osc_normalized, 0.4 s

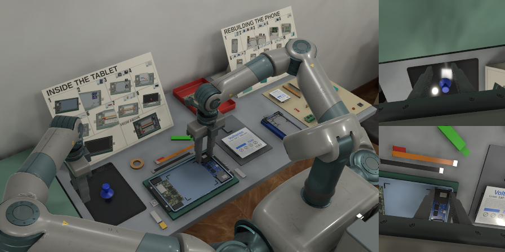R 517 -57 34, 0 0 -100, 1 -100 0, 39. L 581 373 70, 0 0 -100, 100 0 0, 50. Camera -208 574 1022, 59 -46 -66, -59 -81 3

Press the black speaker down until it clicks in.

[0.000, -0.011, 0.023, -0.001, -0.002, 0.001, 0.16, 0.000, 0.000, 0.000, 0.000, 0.000, 0.000, 0.21]
